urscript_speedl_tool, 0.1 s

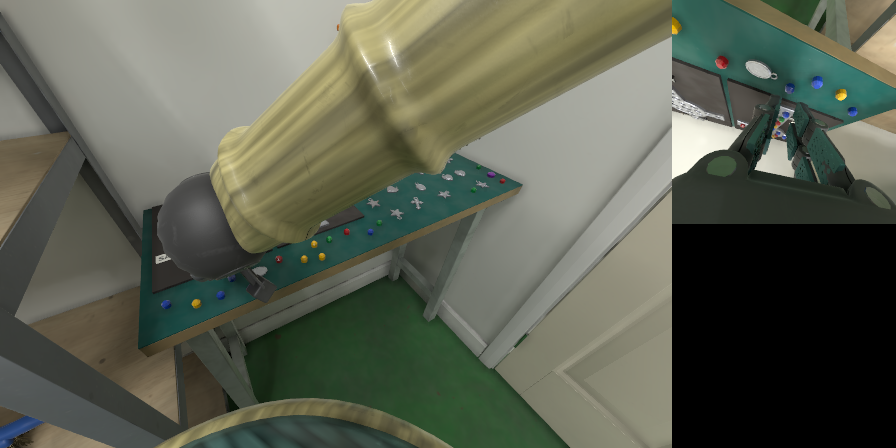R -186 312 284, -39 76 53, -81 0 -59, 20. Camera 368, 0 64 77, 100 0 0

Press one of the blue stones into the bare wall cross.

speedl(in_tool([-0.007, -0.004, 0.002, 0.02, -0.04, -0.03]), a=5)
rq_move(210)
